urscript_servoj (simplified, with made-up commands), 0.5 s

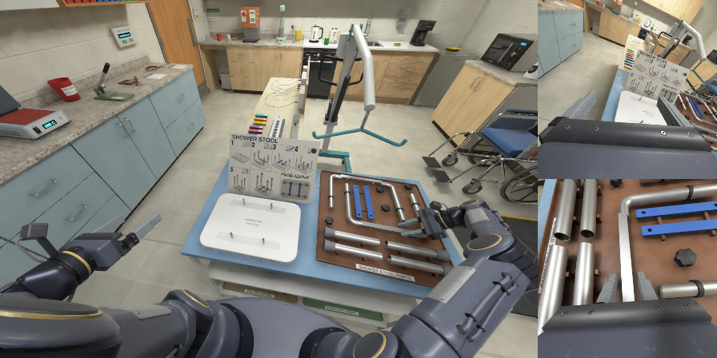R joints 43 64 5 37 11 90 52, 529 -470 37, 4 63 -77, 100 -6 0, 36. L joints 71 -31 -20 137 63 76 71, 239 385 329, 94 -4 -34, 5 -97 25, 110. Torso joints 512. Base. Camera 52 13 728, 69 12 -71, 18 -98 0
right: servoj([0.7455, 1.1187, 0.0891, 0.6372, 0.2003, 1.5774, 0.9056])
right: rq_move(171)
left: servoj([1.2374, -0.5422, -0.3537, 2.3857, 1.1016, 1.3223, 1.2417])
left: rq_move(0)
set_torso([0.512])
set_base([0.000, 0.000, 0.0000])

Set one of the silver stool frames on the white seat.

right: servoj([0.7461, 1.1381, 0.0860, 0.6471, 0.1985, 1.5456, 0.8963])
set_base([0.000, 0.000, 0.0001])
